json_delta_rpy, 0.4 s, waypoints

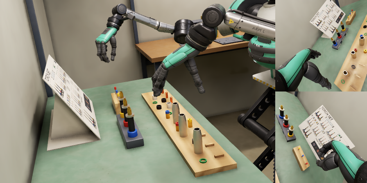R 653 -317 203, 0 1 -100, 86 50 0, 15, tips 15 32 125, 23 62 125, 6 62 125, -10 40 66, -22 39 60. L 527 288 220, -1 0 -100, -86 50 1, 96, tips 15 12 123, 21 -106 124, 4 -106 125, -13 -107 122, -28 -104 102. Base. Camera 774 1106 519, -15 -93 -32, -97 20 -12

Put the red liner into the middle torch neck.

{"right": {"position": {"x": -2.5, "y": -6.2, "z": -100.4}, "rotation": {"roll": -0.1, "pitch": 0.0, "yaw": 0.5}, "grip": 0.15, "thumb": {"thumb_x": 0.1, "thumb_y": 0.1, "thumb_z": -0.8}, "index": {"index_x": 0.0, "index_y": 0.1, "index_z": 0.0}, "middle": {"middle_x": 0.0, "middle_y": 0.1, "middle_z": 0.0}, "ring": {"ring_x": 0.0, "ring_y": -0.1, "ring_z": 0.5}, "little": {"little_x": 0.2, "little_y": 0.0, "little_z": 0.1}}, "left": {"position": {"x": -0.1, "y": 0.1, "z": 0.1}}, "base": {"forward": 0.0, "left": 0.1, "turn_left": 0.0}}
